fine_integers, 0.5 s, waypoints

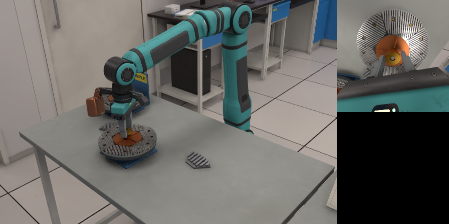R 639 -157 94, 0 0 -100, 95 32 0, 44. Camera 1467 632 753, -72 -52 -46, -57 82 -4
63927,-15718,9404,-18236,-25534,20,4382

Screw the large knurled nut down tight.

63909,-15715,9426,-646,-31396,100,4327
